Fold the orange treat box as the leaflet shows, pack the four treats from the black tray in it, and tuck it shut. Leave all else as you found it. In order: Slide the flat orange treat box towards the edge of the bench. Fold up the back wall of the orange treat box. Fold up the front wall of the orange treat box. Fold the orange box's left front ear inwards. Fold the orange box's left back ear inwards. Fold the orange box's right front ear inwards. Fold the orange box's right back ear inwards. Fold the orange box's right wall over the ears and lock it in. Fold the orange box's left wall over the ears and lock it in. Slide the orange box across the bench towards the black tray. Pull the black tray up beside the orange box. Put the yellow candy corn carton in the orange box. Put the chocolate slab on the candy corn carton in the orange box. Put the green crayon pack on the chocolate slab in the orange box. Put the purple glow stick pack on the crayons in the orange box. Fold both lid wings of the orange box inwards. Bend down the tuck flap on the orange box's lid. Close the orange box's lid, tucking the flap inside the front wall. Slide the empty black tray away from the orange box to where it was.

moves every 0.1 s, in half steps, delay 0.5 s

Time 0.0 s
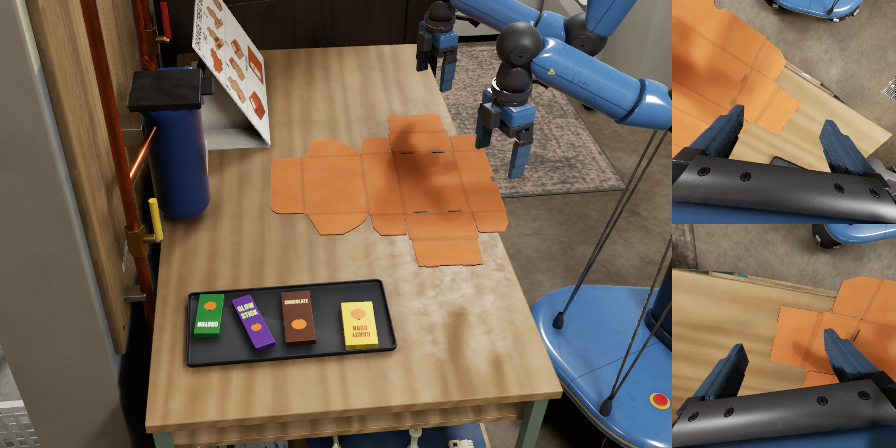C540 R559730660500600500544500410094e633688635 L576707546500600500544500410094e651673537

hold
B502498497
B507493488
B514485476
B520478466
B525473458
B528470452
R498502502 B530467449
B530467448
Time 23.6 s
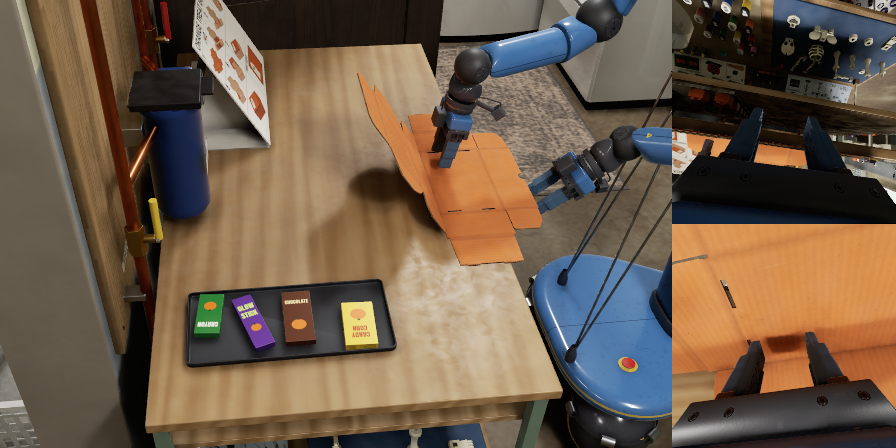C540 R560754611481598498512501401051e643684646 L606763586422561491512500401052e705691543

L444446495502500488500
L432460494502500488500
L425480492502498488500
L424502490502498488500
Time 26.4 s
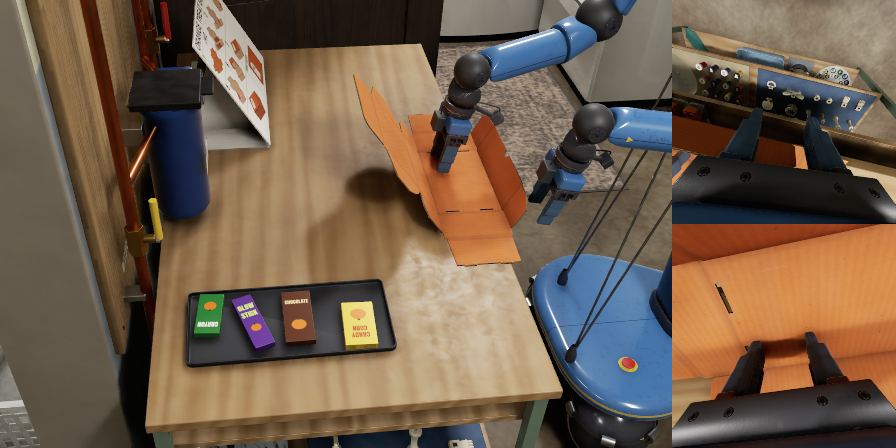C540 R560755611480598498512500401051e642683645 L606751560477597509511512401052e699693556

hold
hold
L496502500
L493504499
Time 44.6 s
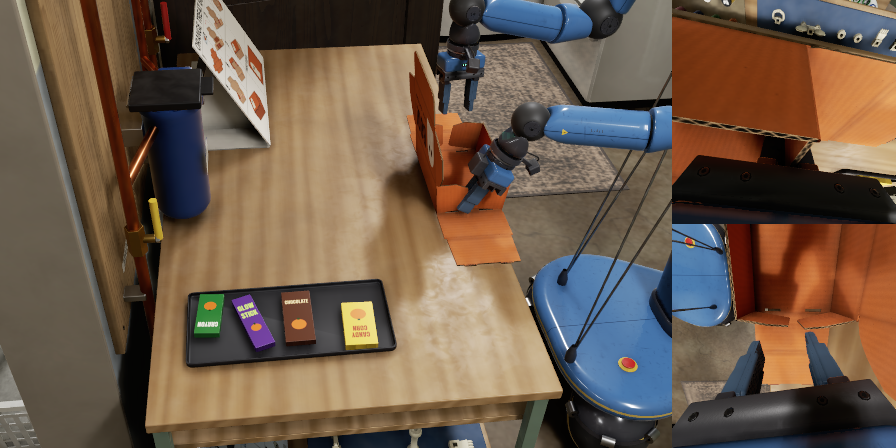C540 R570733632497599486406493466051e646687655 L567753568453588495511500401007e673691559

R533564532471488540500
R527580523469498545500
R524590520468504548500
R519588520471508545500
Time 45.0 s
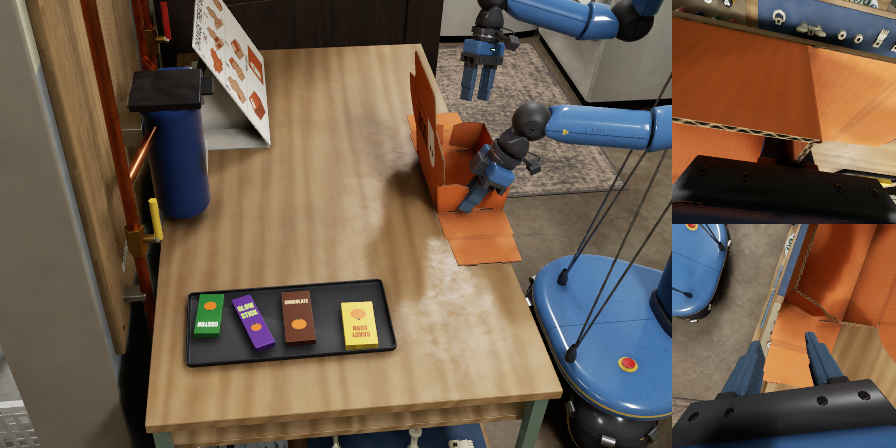C540 R583734645487590459428463441051e667692663 L567753569452588495511500401007e673691559

R517582519473508539500
R502572514479506533500
R480560508484504524500
R462544503489502515500
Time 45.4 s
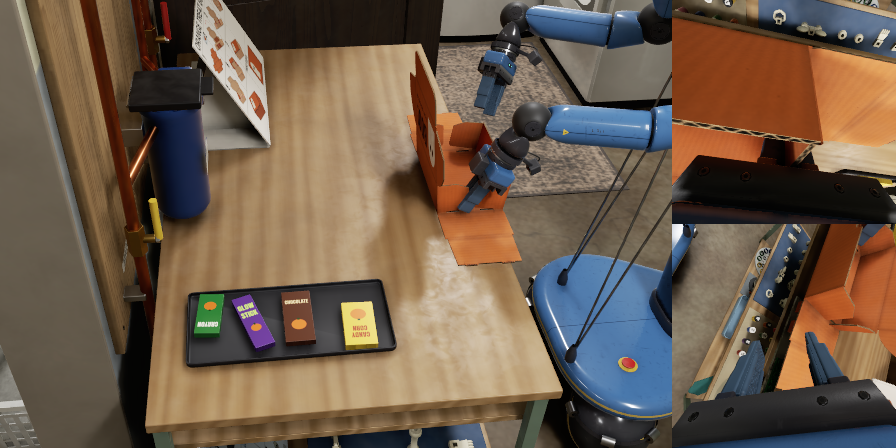C540 R590749652465570438451430449051e683693661 L567753569452588495511500401007e673691559

R451526497495500509500
R446506494499500503500
R453486496
R466466497
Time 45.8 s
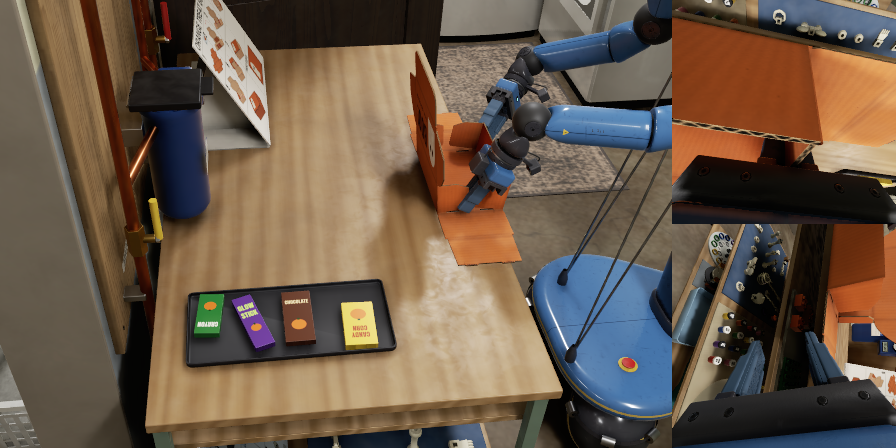C540 R592766655445543429472410467051e681693661 L567753569452588495511500401007e673691559

R483444496501498497500
R494432492499494498500
R496428484500488500500
R496428476502478499500
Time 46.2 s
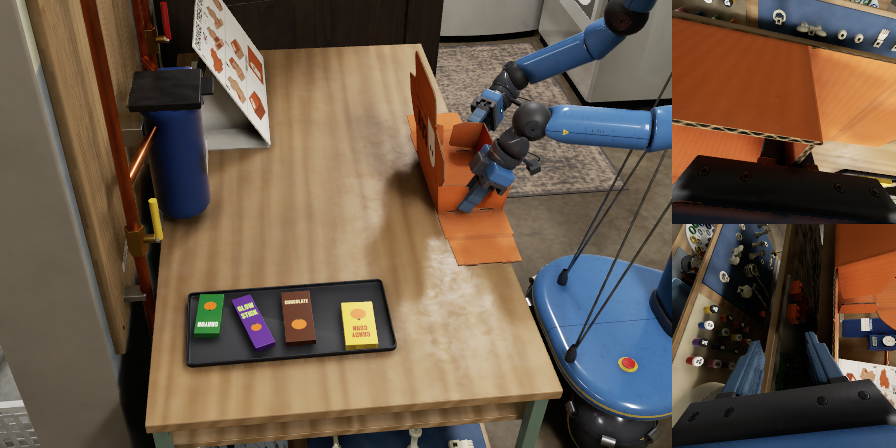C540 R582769655442537427477407471051e666692670 L567753569452588495511500401007e673691559

R494432466502470499500
R494440455502466499500
R495448446504464498500
R496458439506464498500
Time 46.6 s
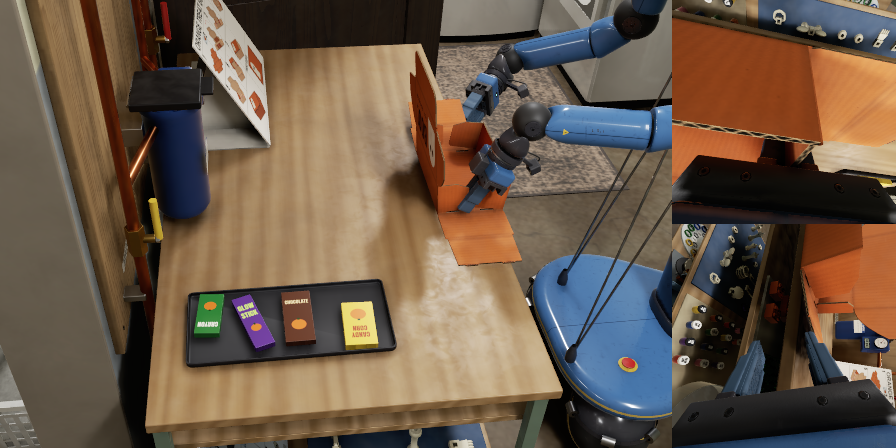C540 R579756654445538426477407470051e671693667 L567753569452588495511501401007e673691559

R497472432507468497500
R498482434507476497500
R500490448506484498500
R499496472504492498500
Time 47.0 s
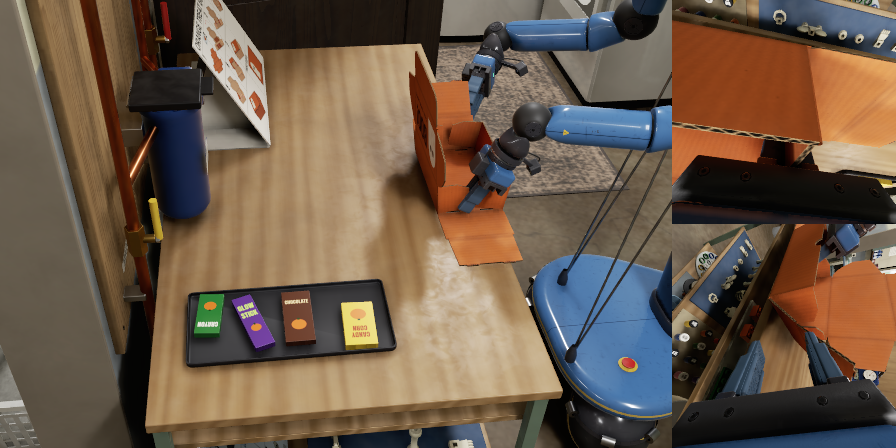C540 R579742645463540416484408463051e671693666 L567753569452588496511501401007e673691558

R495500504504496498500
R493506535504498498500
R489514567506500500500
R486524586508500499500
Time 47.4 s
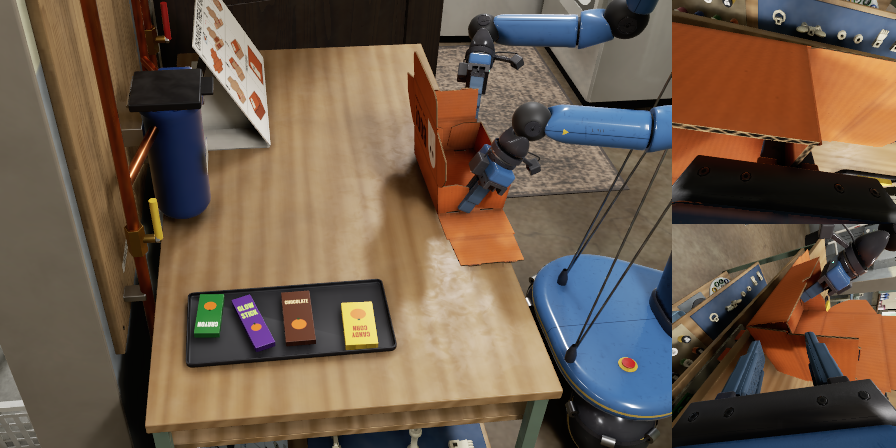C540 R579736631483546413491411455051e665692666 L567753569452588495511500401007e673691559

R484538587508498499500
R473544576507494497500
R453540554506490498500
R441528531504490500500
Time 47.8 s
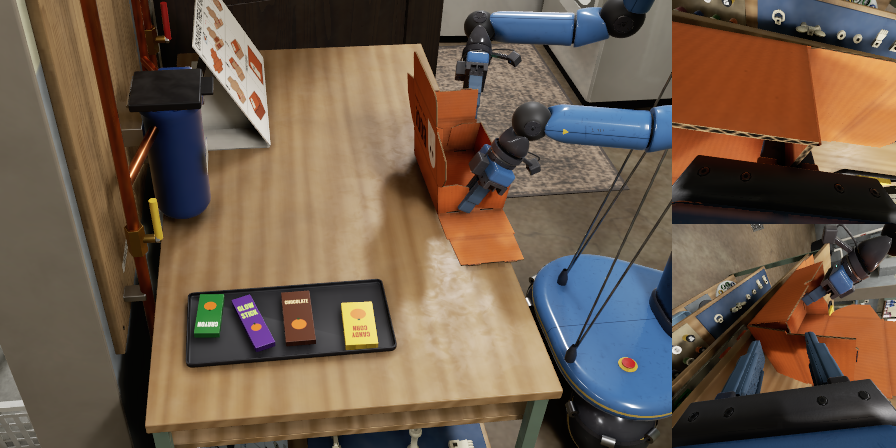C540 R578736635486549414492413452051e663691666 L567753569452588494511500401007e673691559

R443514509502490499500
R455504497502492499500
R475500497
hold
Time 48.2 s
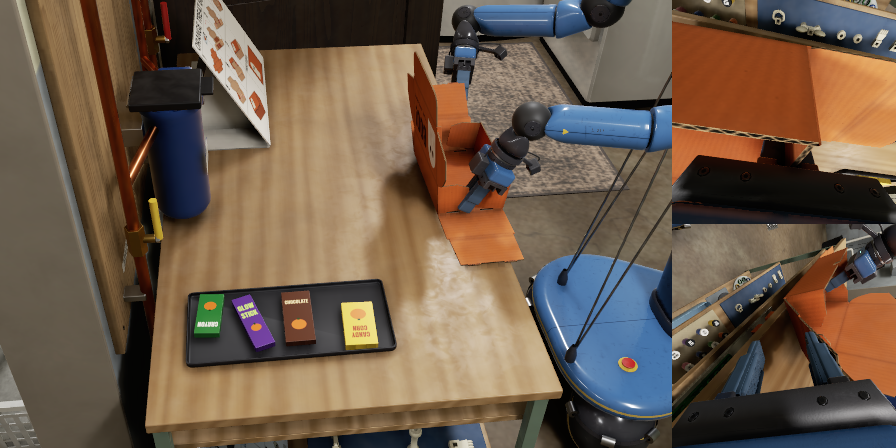C540 R574744653489553416493415447051e653689673 L567753569452588494511500401007e673691559

hold
hold
hold
R496494484500498500500
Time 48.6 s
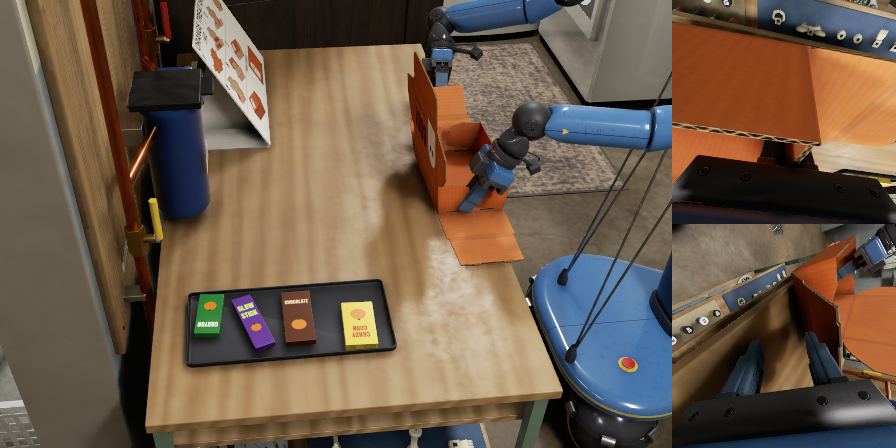C540 R563746655495554416497416446051e633679679 L567753569452588495511500401007e673691559

R493484468500496500500
R491474452500492500500
R490468439500490500500
R493470431502492499500
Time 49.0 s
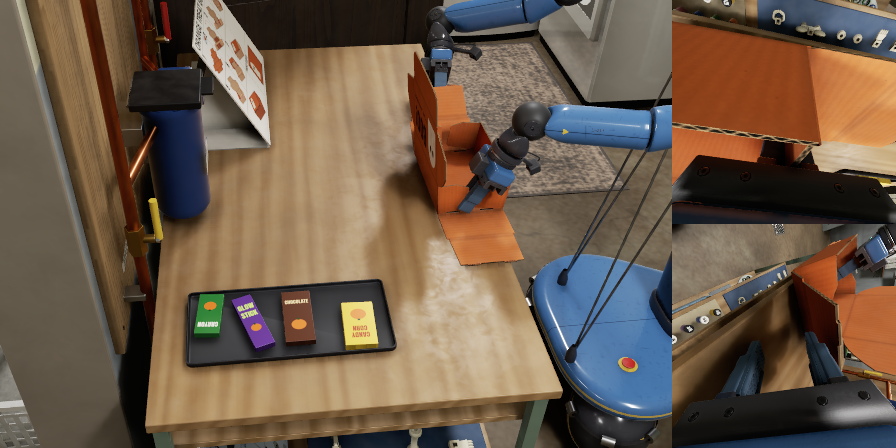C540 R563746655495554416497416446051e633679680 L567753569452588495511500401007e673691559

R499474429502494499500
R504478431503496503500
R505484435506500508500
R504494442508508514500
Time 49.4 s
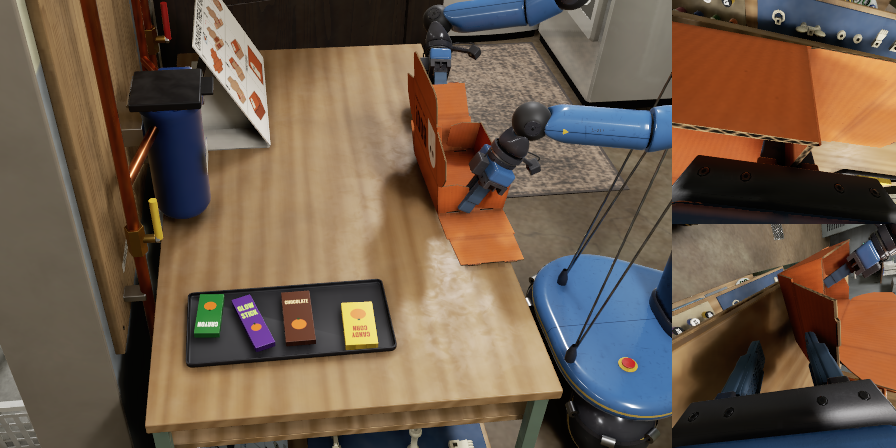C540 R562742647498554416500416446051e634680676 L567753569452588495511500401007e673691559

R503500449512512519500
R502504458523510519500
R501506465533506517500
R500510474545504514500
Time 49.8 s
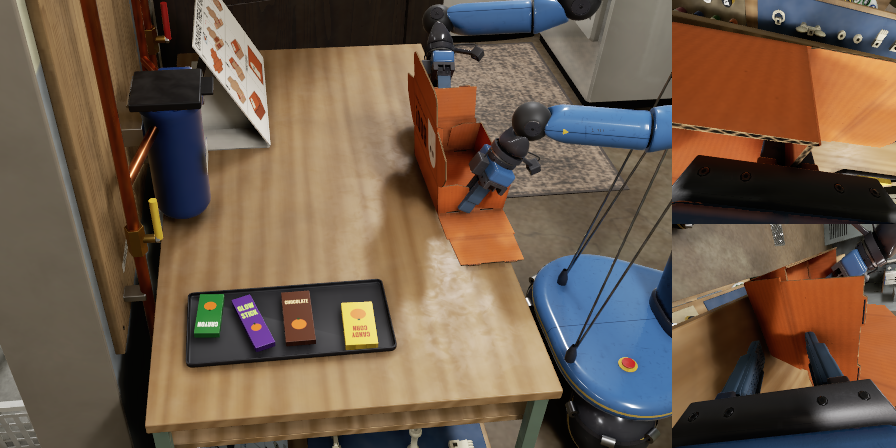C540 R562736632500557418503418443051e637683670 L567753569452588495511500401007e673691559

R499514483552502511500
R498518490555500507500
R498520494555500507500
R498520494557500507500
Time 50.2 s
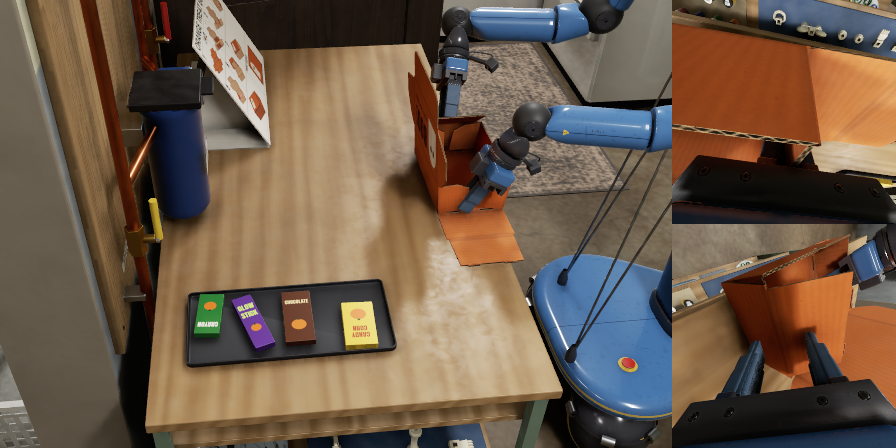C540 R563736622486567427509428432051e649688664 L567753569452588495511500401007e673691559

R497522497555500507500
R495528498543500510500
R491532499530500514500
R486536504515500515500
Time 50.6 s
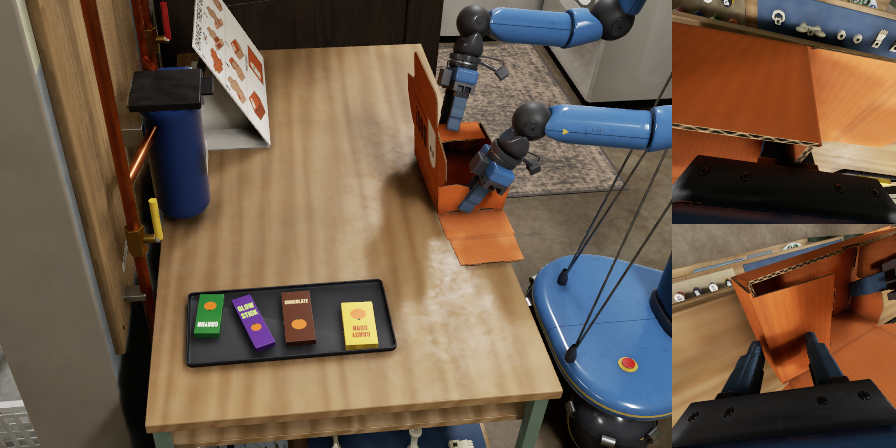C540 R564738619479588458513460409051e654689659 L567753569452588494511500401007e673691559

R483538507504500516500
R481536512500500515500
R480530515499502513500
R482522514500500511500
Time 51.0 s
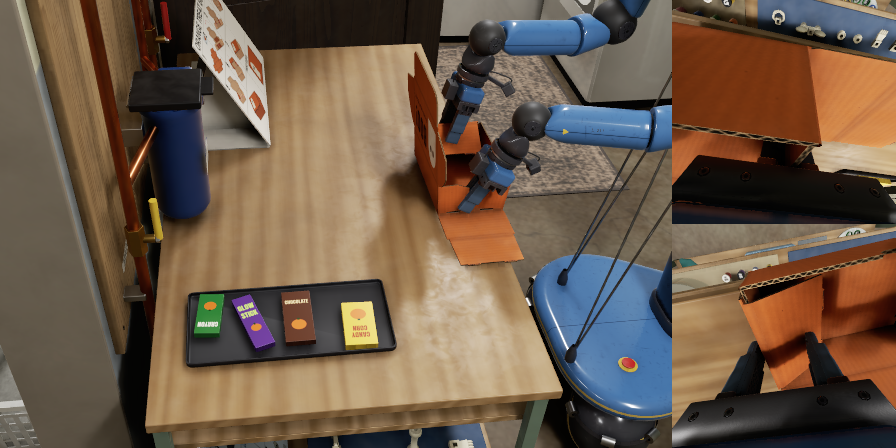C540 R563742618472596491514495401051e654689653 L567753569452588494511500401007e673691559

R487516510500500506500
R492510506500500504500
hold
hold
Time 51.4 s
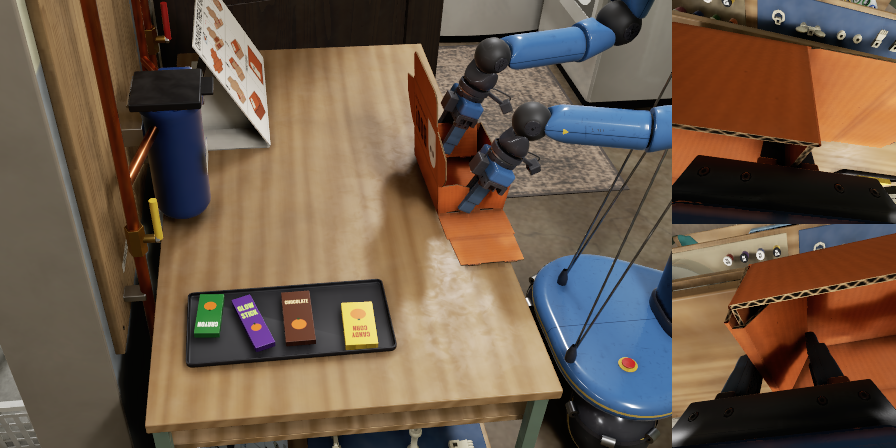C540 R560749620461592494514500401052e656690653 L567753569452588494511500401007e673691559

hold
R497502499502500499460
R497502499500500500460
R497502499500500500460
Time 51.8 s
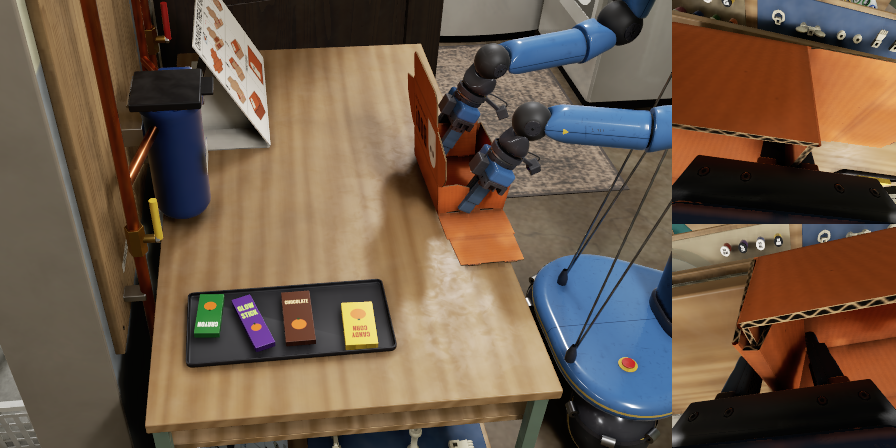C540 R558752622456590493515500401052e657690654 L567753569452588494511500401007e673691559

R496502502
hold
R496502500499500498460
R496500502
R498502501
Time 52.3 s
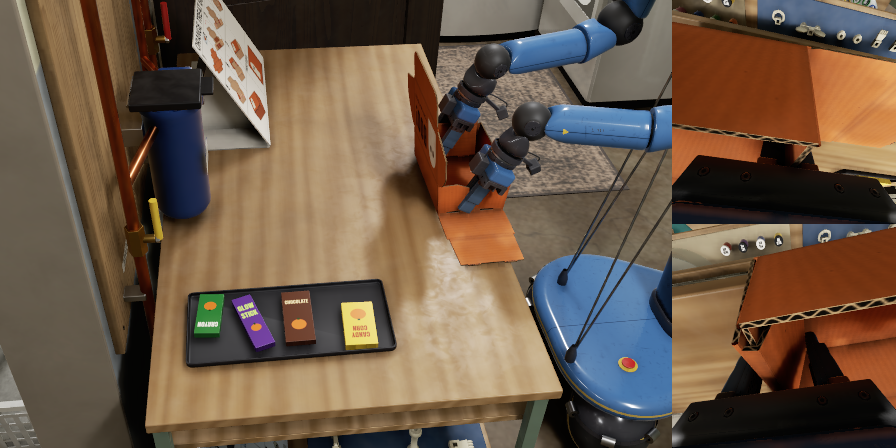C540 R558752622456590493515500401052e658690654 L567753569452588494511500401007e673691559

hold
hold
R498500496500500500500
hold
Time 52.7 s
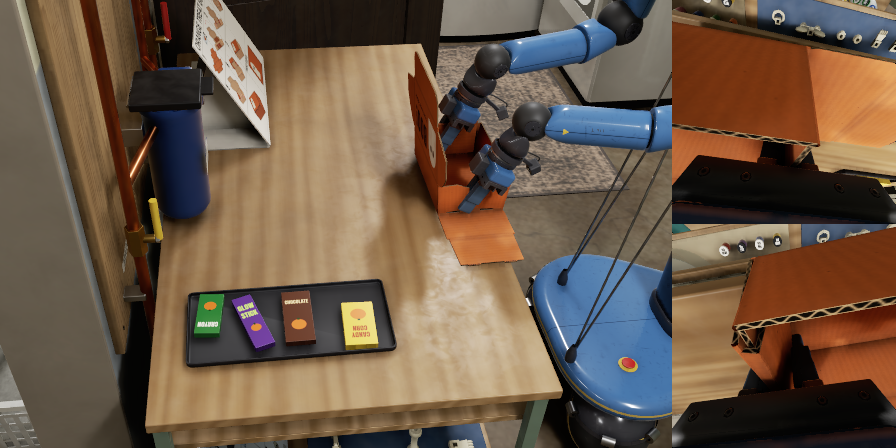C540 R558752622457590493515499401017e657690654 L567753569452588494511500401007e673691559

hold
hold
hold
hold
R498502496
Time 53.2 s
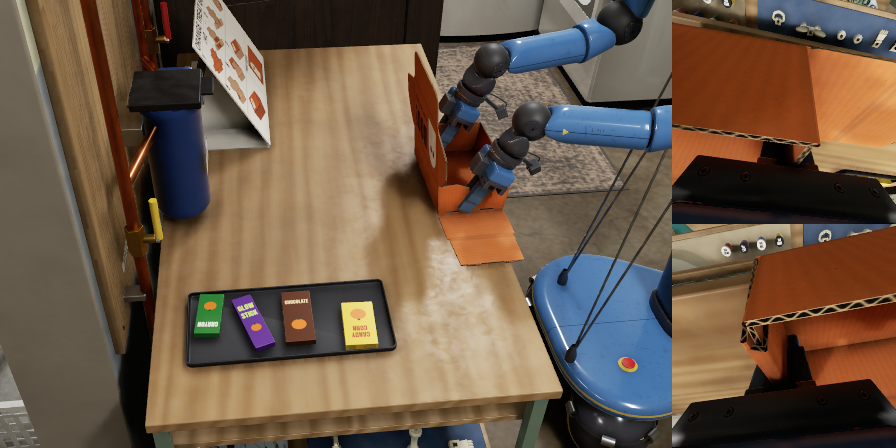C540 R558752622457590494514500401013e657690654 L567753569452588495511500401007e673691559

hold
R498502496500500500500
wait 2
R498506496500500500507
R498512496
R498522496
R498530496
R498540496
R499542498
R499540498499500498507
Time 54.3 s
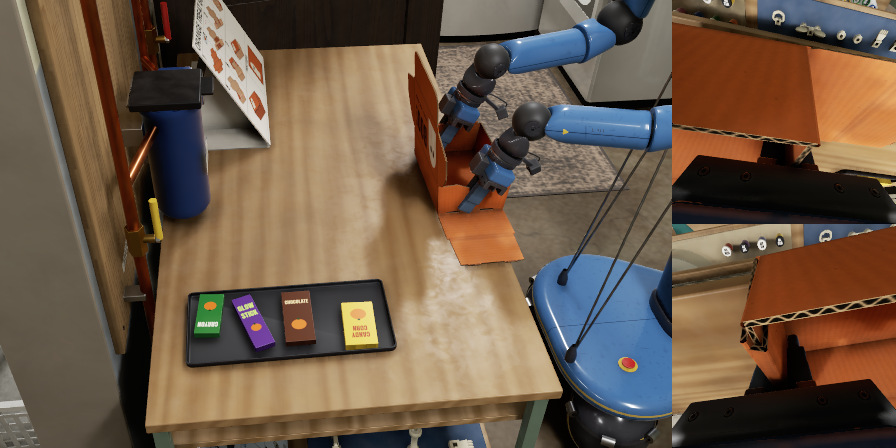C540 R558752622457590494514500401013e657690654 L567753569452588495511500401007e673691559

R499540498
hold
hold
R497530499
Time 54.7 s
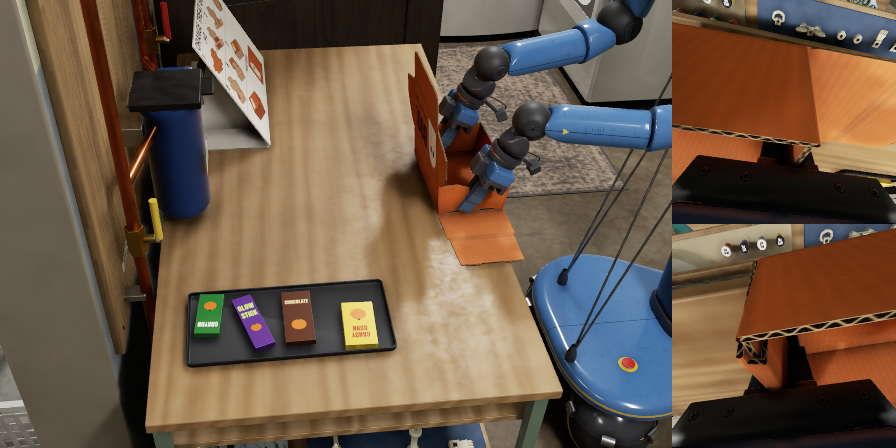C540 R558753622456590494514500401014e657690654 L567753569452588495511500401007e672691559

R497522499
R497516497
R497510497
R497508497
R497508497500500504500
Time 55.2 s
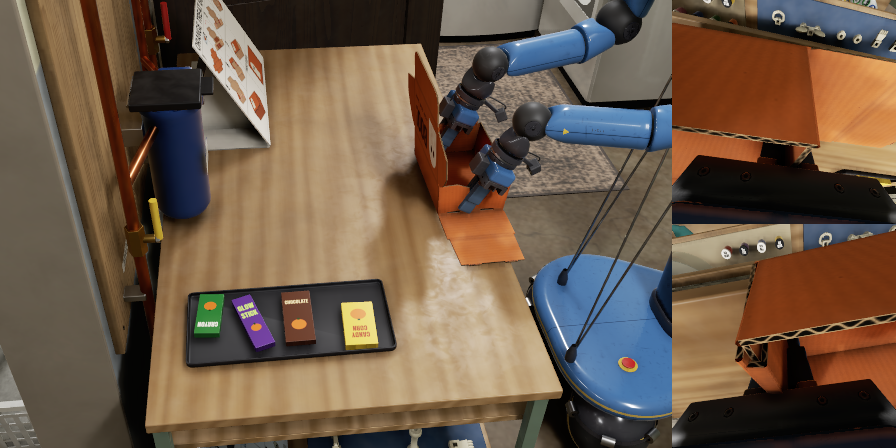C540 R558754622458590494514500401014e656690654 L567753569452588494511500401007e672691559

hold
hold
R497508497500500504490 L505520496502498499540
L502514495500496500540
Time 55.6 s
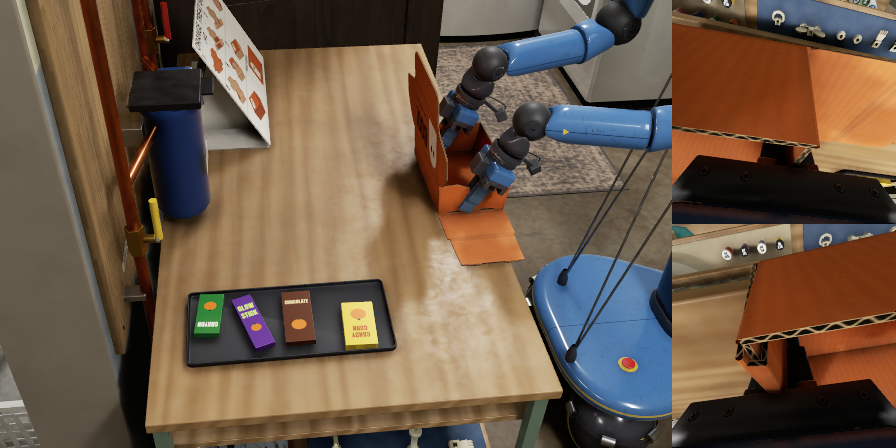C540 R558754622458591494514500401014e656690654 L567754569452588495511500401007e673691559

L500508494500496500540
L498502494500496500540
L498492496500498500540
L503478501501502502527
L507450501
L514426503500502500500
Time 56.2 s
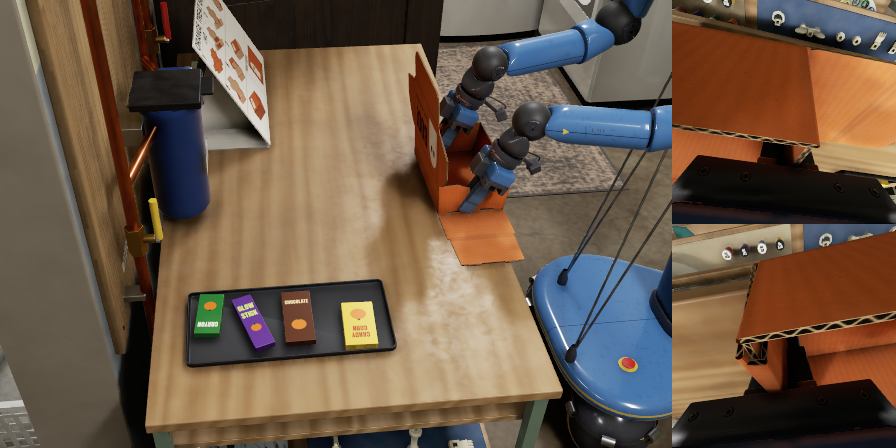C540 R558754622458591494514500401013e656690654 L568754568453588494513500401007e673691559

L517422499505500496500
L521432493510494494500
L531460481523480488500
L542486470535468481500
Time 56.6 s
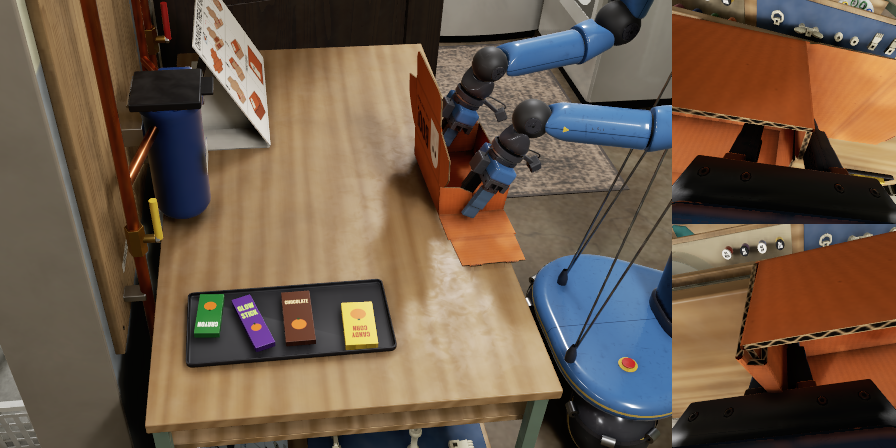C540 R558754622458591494515500401013e657690654 L568751568453588494514500401049e674691558

L547500463541464479500
L549504462545462477500
L551504461545460477500
L548504460543460478500
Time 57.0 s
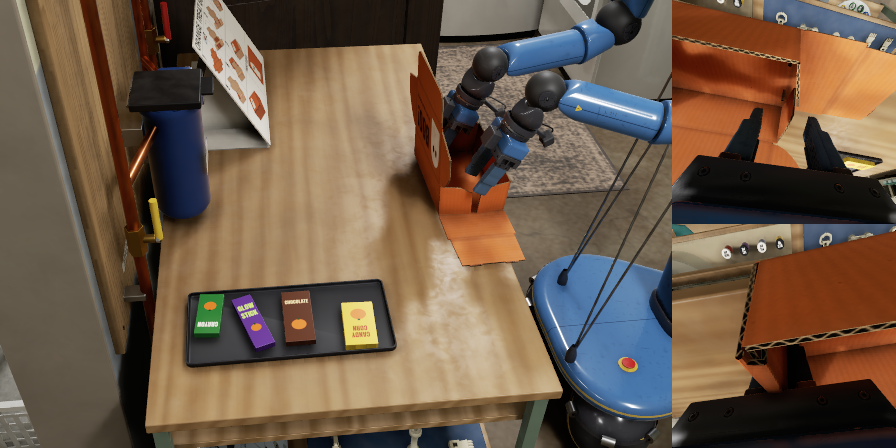C540 R558754622458590494515500401013e657690654 L572735568455589497515504401052e677692558

L548506460543462478500
L549510462544464482500
L543528469538472497500
L538552476533480517500
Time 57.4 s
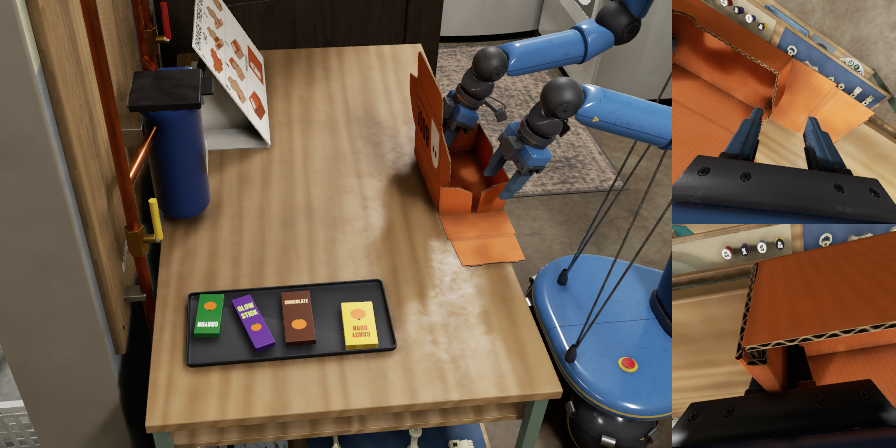C540 R558754622458591494515500401013e657690654 L582733560467593514542528414052e680692555

L535574479526486537500
L530588483521490550500
L529592486518494553500
L524588486517494551500
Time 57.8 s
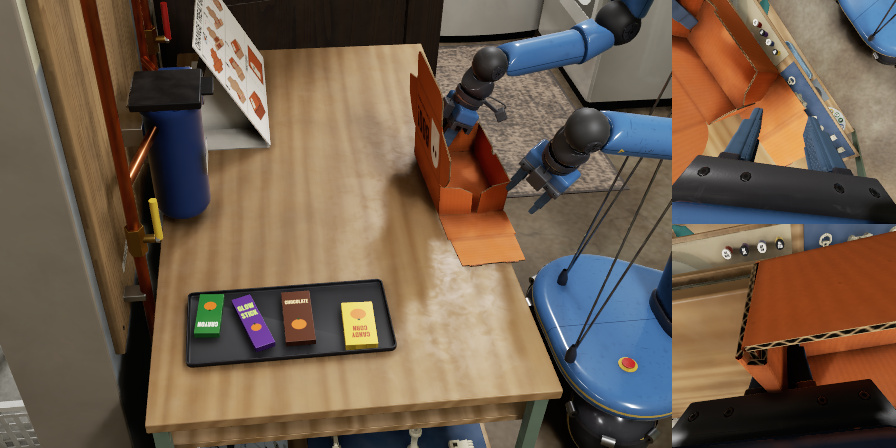C540 R558754622458591494515500401013e657690654 L594734552474589537570544443052e684693553

L509578485513494542500
L492564486511494532500
L478550488507496523500
L459532489503498512500
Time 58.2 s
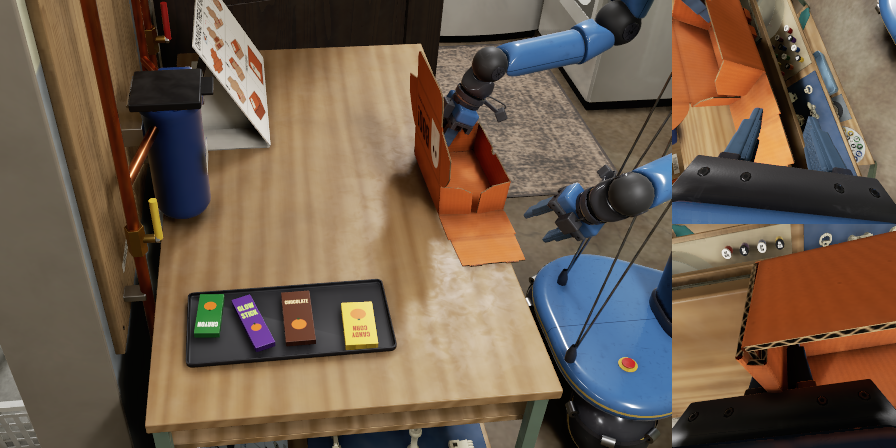C540 R558754622458590494515500401013e657690654 L602749547450569551561571464052e697693559

L446512490501500502500
L449492491
L463472494
L480448498500502500500
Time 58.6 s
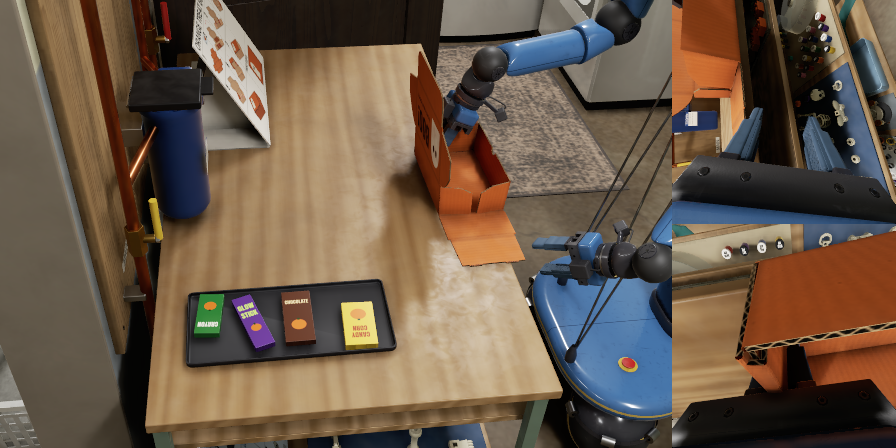C540 R558754622458591494515500401013e657690654 L604766544428542556535591476052e691693556

L491432504500506500500
L495426513500512500500
L492428523499518498500
L487432531499528498500
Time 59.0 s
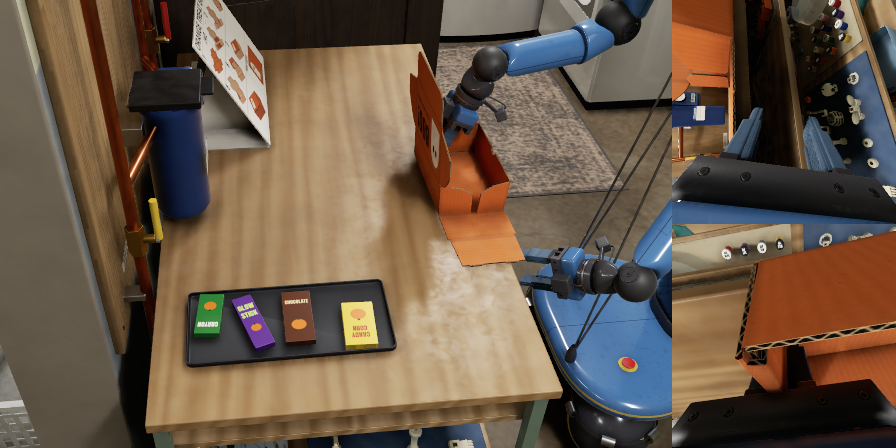C540 R558754622458591494515500401013e657690654 L594769541426537556530593478052e681692547

L484438539497534499500
L481444549497538497500
L483454559496536495500
L485466567494532496500
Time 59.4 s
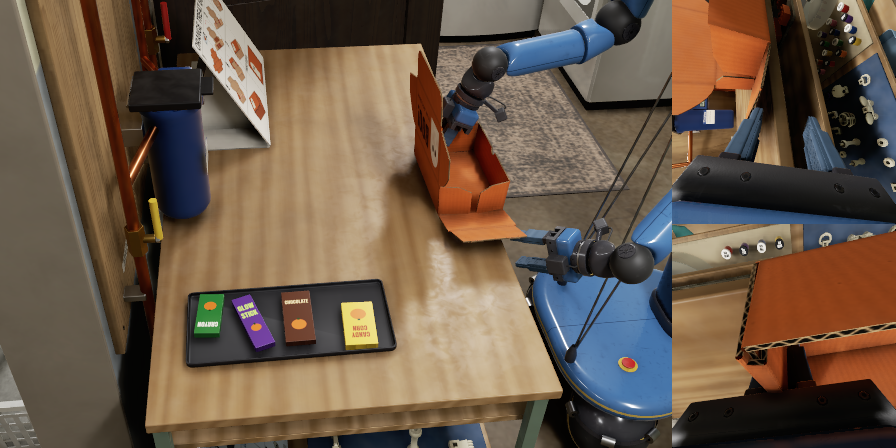C540 R558754622458590494514500401013e657690654 L591755542429538559529593476051e686693551

L486480564494526496500
L487490553495518498500
L491496530497510499500
L497498499497504499500
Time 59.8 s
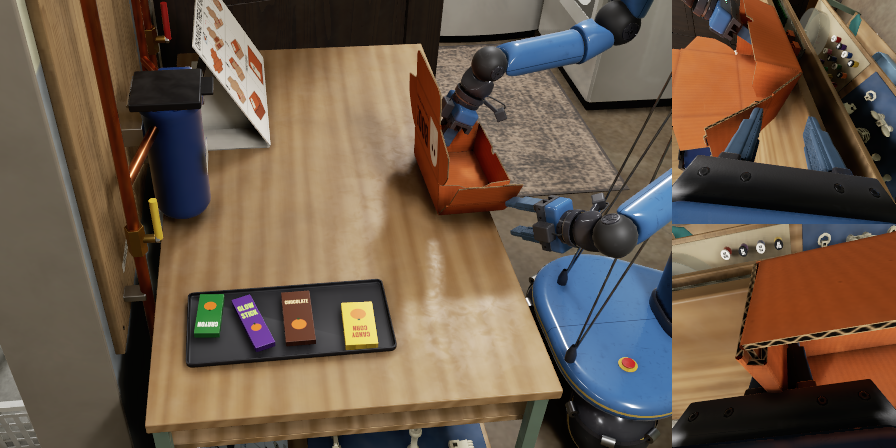C540 R558754622458591494514499401013e656690654 L588741551446541573524591467051e683692550

L503504466497500497500
L509512433494500496500
L511522413492500497500
L510536409492502497500
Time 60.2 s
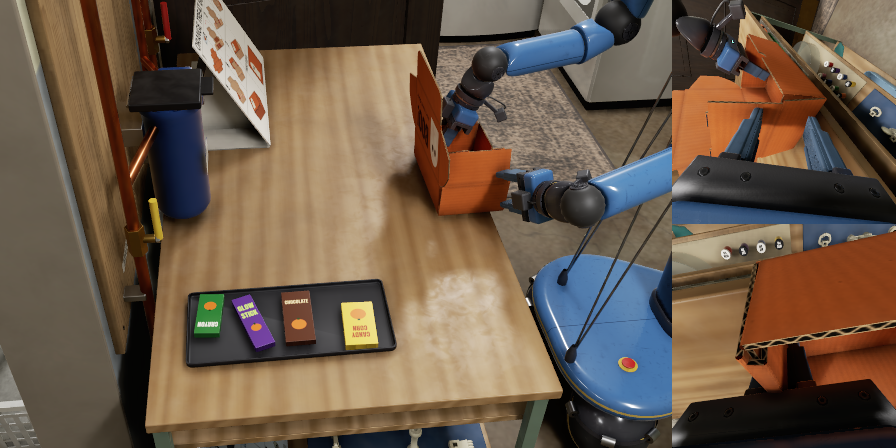C540 R558754622458591494514500401013e656690654 L585736565462546580520589458051e678692550

L496544417494506496500
L470540434495510498500
L452528453496512500500
R500510500499500503500 L446514475497510499500
